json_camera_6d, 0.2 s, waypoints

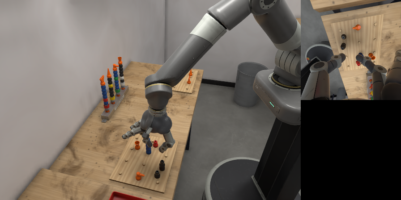R 21 179 959, -2 79 62, -88 -31 37, 30, tips 0 -28 176, 30 125 157, 0 26 178, -30 124 157. Base. Camera 840, -2 -80 -60
{"arm": {"position": [0.021, 0.179, 0.959], "rotation": [-0.480, 0.534, -0.696, -0.877, -0.308, 0.368], "gripper": 0.030, "thumb": [0.000, -0.028, 0.176], "index": [0.030, 0.125, 0.157], "middle": [0.000, 0.026, 0.178], "ring": [-0.030, 0.124, 0.157]}, "base": [0.000, 0.000, 0.000]}

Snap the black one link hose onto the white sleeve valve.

{"arm": {"position": [0.025, 0.225, 0.946], "rotation": [-0.507, 0.522, -0.686, -0.862, -0.326, 0.389], "gripper": 0.030, "thumb": [0.000, -0.028, 0.176], "index": [0.030, 0.125, 0.157], "middle": [0.000, 0.026, 0.178], "ring": [-0.030, 0.124, 0.158]}, "base": [0.000, 0.000, 0.000]}
